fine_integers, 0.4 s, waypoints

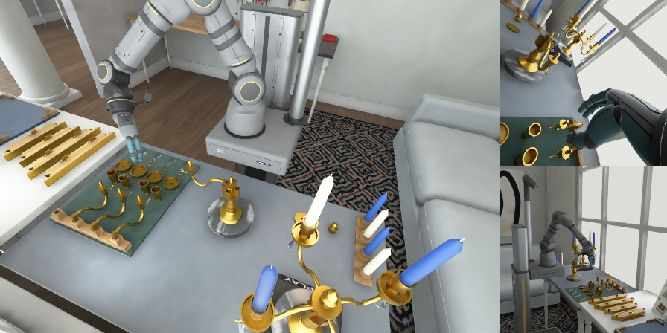R 354 -235 196, 16 4 -99, 69 71 14, 38, tips 13 14 104, 20 64 105, 5 65 106. Base. Camera 721 212 656, -69 -20 -70, -34 94 7
35389,-23474,19606,11323,27831,1416,3766,1276,1416,10448,1975,6433,10544,526,6450,10563,0,0,0

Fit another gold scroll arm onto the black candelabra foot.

39489,-30296,16365,18048,24674,755,3785,1207,1385,10446,1967,6375,10555,554,6506,10490,-4,-6,-2
